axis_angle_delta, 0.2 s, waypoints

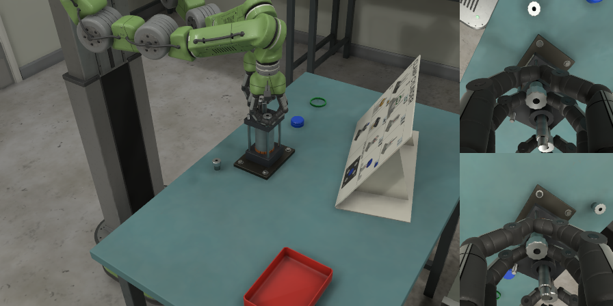R 608 -48 185, -1 1 -100, -83 -55 0, 0, tips 18 -7 142, 18 3 140, -18 18 146, -18 -17 145. L 526 42 186, 0 0 -100, 83 55 0, 0, tips 19 8 142, 18 -3 140, -18 -18 146, -18 18 146. Base. Camera 1219 -993 935, -49 62 -61, 81 59 -5

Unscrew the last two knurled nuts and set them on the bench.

right position: 0.0 -0.4 0.1; rotation: -0.05 -0.07 -1.00 6.9; gripper: 2.5; thumb: 0.0 -1.4 0.5; index: 0.0 1.9 0.7; middle: 0.0 0.5 0.1; ring: 0.0 -0.5 0.1
left position: 0.2 0.1 0.1; rotation: 0.00 0.01 -1.00 7.1; gripper: 2.3; thumb: 0.0 1.3 0.5; index: 0.0 -1.8 0.7; middle: 0.0 -0.4 0.1; ring: 0.0 0.3 0.1
base: 0.0 0.0 0.0
